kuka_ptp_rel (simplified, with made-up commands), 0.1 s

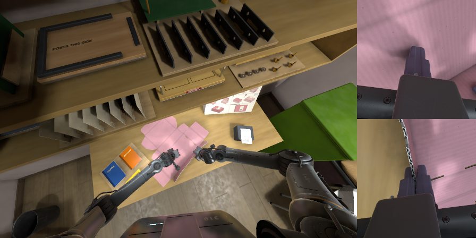R joints 31 43 -95 98 -20 -40 -22, 293 -142 52, 21 19 -96, 70 65 28, 6. L joints 2 18 -58 80 -8 -41 85, 312 1 17, 28 -32 -90, 23 -89 39, 0. Torso joints 745. Base. Head -5 69. Camera 216 -5 973, 36 -3 -93, -9 -100 0

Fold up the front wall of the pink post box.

R: PTP_REL {A1 -0.01, A2 -0.05, A3 0.00, A4 -0.03, A5 0.01, A6 -0.01, A7 0.00}
R: GRIP(0.1)
L: PTP_REL {A1 -0.19, A2 0.28, A3 0.19, A4 0.98, A5 -0.02, A6 -0.70, A7 0.13}
L: GRIP(0.5)
